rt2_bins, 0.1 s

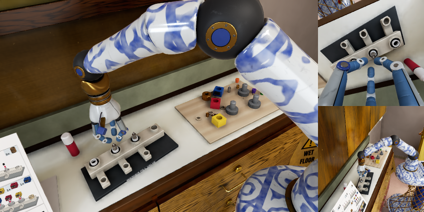R 612 135 113, 1 0 -100, 96 29 1, 18, tips 0 -17 147, 14 9 147, -15 9 147. Base. Camera 198 358 562, 53 -58 -62, -78 -61 -9

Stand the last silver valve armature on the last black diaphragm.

0 124 112 131 128 128 130 210 128 128 128 128 128 128 128 128 128 128 128 128
